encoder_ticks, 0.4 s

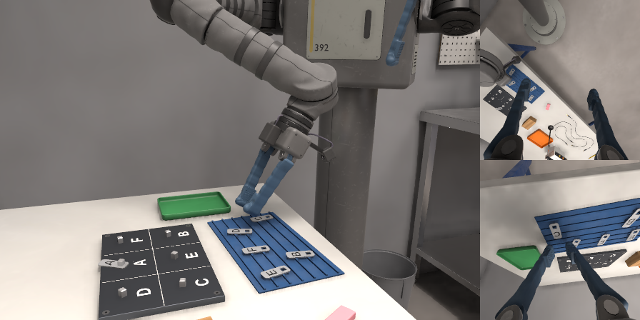R joints 94 9 -121 110 -149 105 -63, 474 -70 842, 40 -35 -85, 67 74 1, 25. L joints 118 54 -98 123 -106 115 -156, 400 221 1108, 0 0 -100, 11 99 0, 124. Camera 1123 240 1128, -86 -44 -27, -45 89 0
3113,2145,669,3300,348,3247,1330,25,3388,2664,938,3452,839,3355,276,124

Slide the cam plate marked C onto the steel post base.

3092,2133,651,3279,335,3239,1340,18,3388,2664,938,3452,839,3355,276,124
